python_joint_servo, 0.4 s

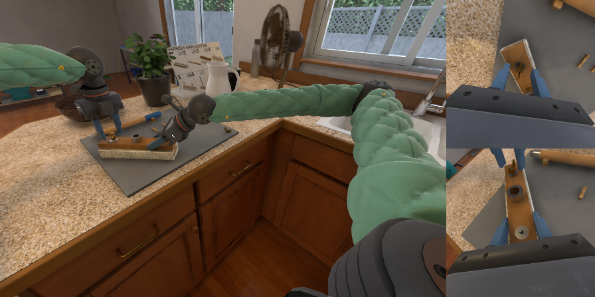R joints 97 65 -97 128 -102 34 17, 706 -155 61, 49 66 -58, 80 -60 0, 48. L joints 112 21 -105 93 -71 82 87, 789 -45 92, 0 0 -100, 33 -95 0, 44. Torso joints 540. Base. Camera 136 -52 407, 68 -46 -57, -55 -83 0
right.servo_j([1.685, 1.129, -1.685, 2.228, -1.787, 0.595, 0.295])
right.gripper.move(0.048)
left.servo_j([1.948, 0.367, -1.838, 1.615, -1.235, 1.433, 1.511])
left.gripper.move(0.044)
torso.move(0.540)
base.move(0.000, 0.000, 0.000)

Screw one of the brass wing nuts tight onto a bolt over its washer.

right.servo_j([1.676, 1.129, -1.687, 2.227, -1.794, 0.589, 0.294])
right.gripper.move(0.038)
left.servo_j([1.928, 0.299, -1.836, 1.498, -1.230, 1.442, 1.521])
